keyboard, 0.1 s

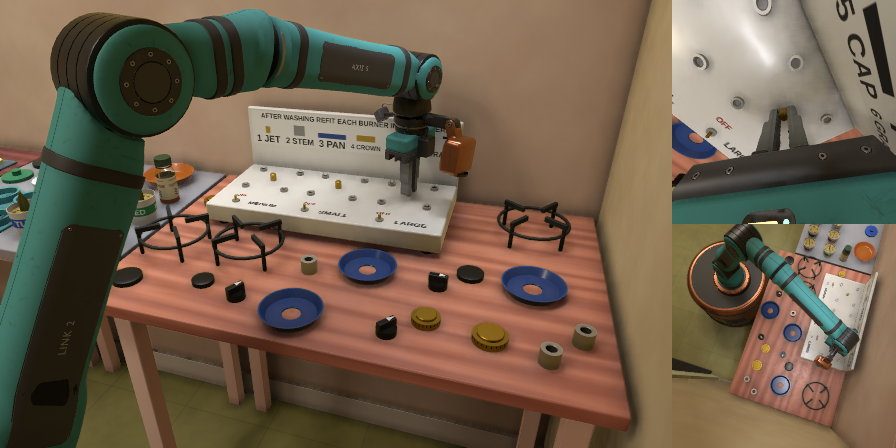R 137 451 975, 0 100 0, 62 0 78, 12. Camera 522, -1 48 88, 100 2 0

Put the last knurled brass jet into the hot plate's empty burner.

> r1 w1 z10
